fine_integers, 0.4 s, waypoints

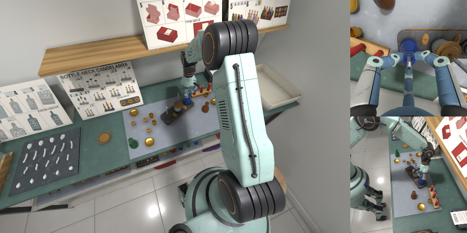R 552 -95 126, -5 -4 -100, 14 99 -5, 20, tips 0 -19 147, 18 10 146, -12 7 145. Base. Head -20 57. Camera 35 186 746, 51 -19 -84, -35 -94 0
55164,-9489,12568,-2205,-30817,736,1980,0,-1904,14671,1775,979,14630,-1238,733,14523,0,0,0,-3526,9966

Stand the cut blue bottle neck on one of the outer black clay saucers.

55174,-9488,12532,-2205,-30814,744,3172,0,-2570,14638,2298,1291,14594,-1983,1176,14548,-4,4,0,-3531,9960
